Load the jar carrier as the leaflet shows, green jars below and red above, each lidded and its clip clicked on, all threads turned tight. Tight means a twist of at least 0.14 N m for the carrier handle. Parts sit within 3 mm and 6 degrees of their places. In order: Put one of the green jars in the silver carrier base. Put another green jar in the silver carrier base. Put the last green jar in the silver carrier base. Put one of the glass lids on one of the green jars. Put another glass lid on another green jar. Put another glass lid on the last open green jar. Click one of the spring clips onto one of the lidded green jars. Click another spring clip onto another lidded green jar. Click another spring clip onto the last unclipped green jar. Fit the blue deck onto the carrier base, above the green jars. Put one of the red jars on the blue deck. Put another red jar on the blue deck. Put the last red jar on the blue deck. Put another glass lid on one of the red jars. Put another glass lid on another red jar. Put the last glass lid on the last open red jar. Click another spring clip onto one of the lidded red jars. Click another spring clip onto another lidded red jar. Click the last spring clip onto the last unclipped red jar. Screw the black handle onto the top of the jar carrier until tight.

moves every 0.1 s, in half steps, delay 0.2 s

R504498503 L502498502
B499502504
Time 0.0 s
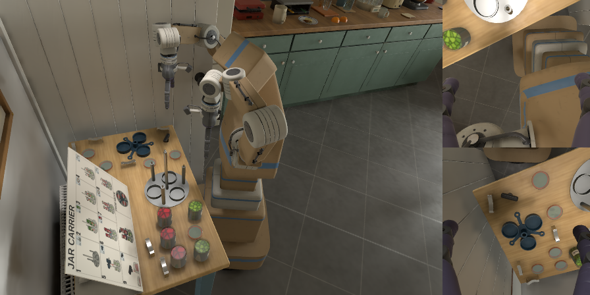C544 R465667491500600500499500400126t500426646i500574647e497623537 L505675436500600500502500600126t500575646i500426647e539611385

B497507515
B494514530
B491521545
B489527556
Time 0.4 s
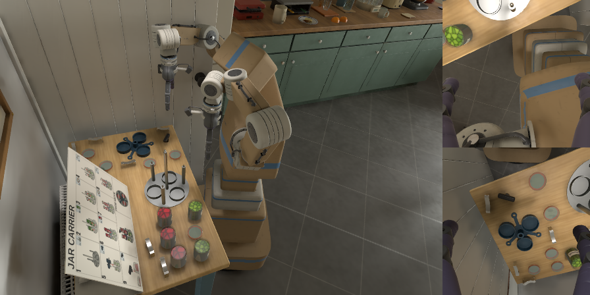C544 R466668482500600500505500400126t500426646i500574647e496623531 L510675430501600500496500600126t500575646i500426647e545611381

B487530564
B485533571
B484534573
B485533570
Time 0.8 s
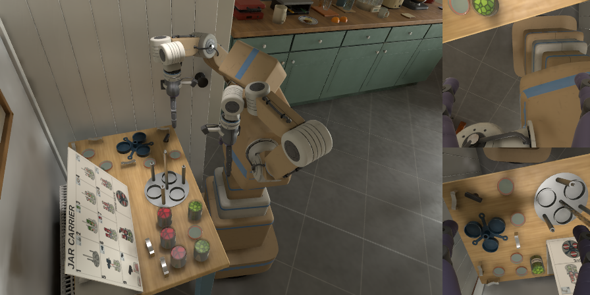C544 R474668456500600500522500402126t500426646i500574647e495623508 L526675412500600500479500598126t500575646i500426647e572611369

B486531566
B489527557
B491521544
B494514530
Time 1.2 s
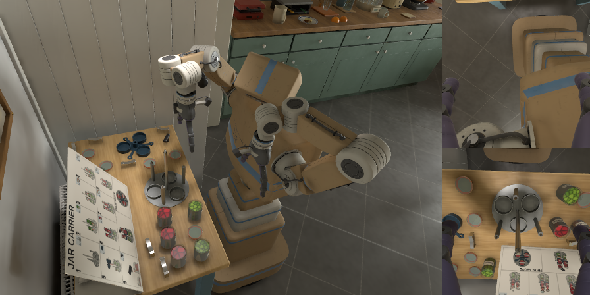C544 R489667428500600500540500408126t500426646i500574647e499623484 L549675395500600500460500592126t500575646i500426647e601611363

R499498506 B497507516
B499504509
B500505516
B500509530
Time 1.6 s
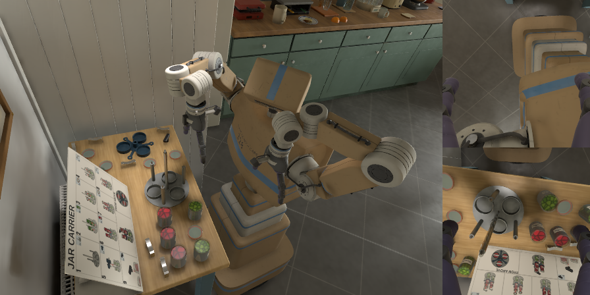C544 R494667421500600500546500411126t500426646i500574647e500623476 L555675392500600500455500589126t500575646i500426647e610610362

B500513543
B500516555
B500518565
B500520571
